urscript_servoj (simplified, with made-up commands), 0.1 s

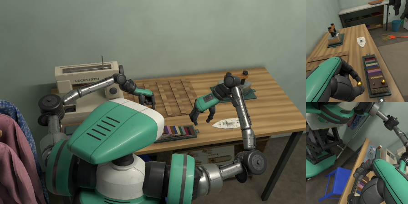R joints 82 60 -33 96 121 -115 -60, 442 -277 1004, -1 0 -100, -33 95 0, 40, tips 15 19 124, 23 75 126, 6 74 126, -10 40 66, -21 39 60. L joints 109 32 -91 83 125 -54 -10, 560 -32 914, -32 -29 -90, -54 84 -8, 2, tips 16 -35 125, 16 -60 126, 7 -44 68, -10 -41 61, -21 -40 55. Torso joints 142. Base. Camera -552 -157 1986, 74 7 -67, 13 -99 4
right: servoj([1.4303, 1.0434, -0.5736, 1.6785, 2.1186, -2.0026, -1.0433])
right: rq_move(148)
right: set_thumb([0.015, 0.019, 0.124])
right: set_index([0.023, 0.075, 0.126])
right: set_middle([0.006, 0.074, 0.126])
right: set_ring([-0.010, 0.040, 0.066])
right: set_little([-0.021, 0.039, 0.060])
left: servoj([1.9049, 0.5669, -1.5836, 1.4446, 2.1769, -0.9396, -0.1682])
left: rq_move(250)
left: set_thumb([0.016, -0.035, 0.125])
left: set_index([0.016, -0.060, 0.126])
left: set_middle([0.007, -0.044, 0.068])
left: set_ring([-0.010, -0.041, 0.061])
left: set_little([-0.021, -0.040, 0.055])
set_torso([0.142])
set_base([0.000, 0.000, 0.0000])

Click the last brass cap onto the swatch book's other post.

left: servoj([1.8429, 0.5406, -1.5733, 1.4113, 2.2306, -0.9263, -0.1084])
left: rq_move(254)
left: set_thumb([0.015, -0.041, 0.123])
left: set_index([0.017, -0.054, 0.125])
